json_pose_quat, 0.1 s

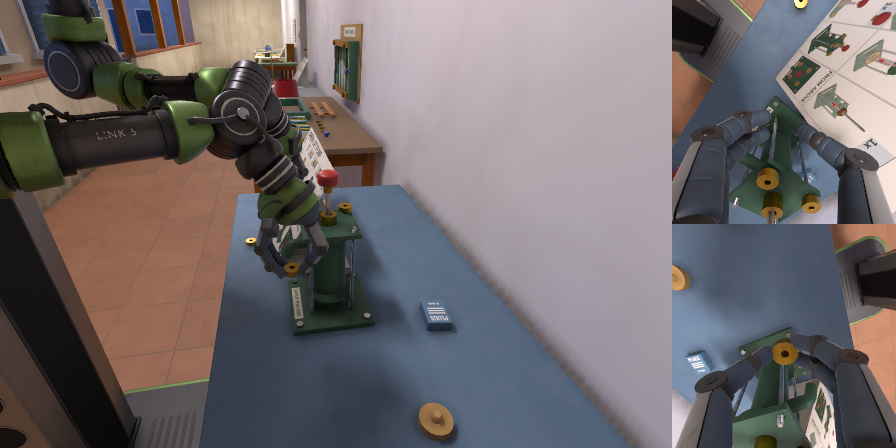R 403 -115 922, 0 0 -100, -95 32 0, 18, tips 0 -19 144, 12 16 145, -12 17 146. L 409 121 943, 0 0 -100, 82 58 0, 27, tips 0 21 143, 12 -22 145, -12 -23 146. Base. Camera 378 -580 1259, 18 86 -49, 98 -20 1
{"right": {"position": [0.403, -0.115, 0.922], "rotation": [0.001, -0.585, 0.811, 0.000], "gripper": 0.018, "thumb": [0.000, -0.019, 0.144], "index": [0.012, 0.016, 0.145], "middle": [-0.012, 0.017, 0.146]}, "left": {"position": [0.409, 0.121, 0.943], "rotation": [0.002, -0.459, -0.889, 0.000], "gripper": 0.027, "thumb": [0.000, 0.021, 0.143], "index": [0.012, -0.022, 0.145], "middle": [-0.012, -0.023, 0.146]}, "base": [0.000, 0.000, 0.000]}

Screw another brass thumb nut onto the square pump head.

{"right": {"position": [0.430, -0.068, 0.985], "rotation": [0.001, -0.506, 0.862, 0.000], "gripper": 0.003, "thumb": [0.000, 0.009, 0.131], "index": [0.012, -0.009, 0.133], "middle": [-0.012, -0.007, 0.135]}, "left": {"position": [0.372, 0.189, 0.897], "rotation": [0.000, -0.450, -0.893, -0.001], "gripper": 0.041, "thumb": [0.000, 0.030, 0.145], "index": [0.012, -0.029, 0.147], "middle": [-0.012, -0.029, 0.147]}}
